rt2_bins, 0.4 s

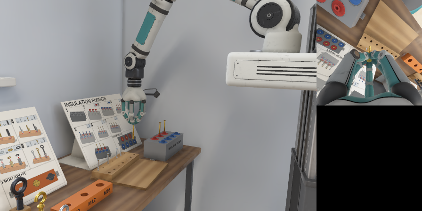R 574 -149 186, 0 0 -100, 37 93 0, 1, tips 0 -8 144, 7 -3 144, 5 6 144, -5 7 143, -8 -2 144. Base. Camera 99 858 432, 34 -93 -15, -94 -35 3

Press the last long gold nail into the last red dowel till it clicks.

0 106 59 127 129 128 125 255 128 128 128 128 128 128 128 128 128 128 128 128 128 128 128 128 128 128
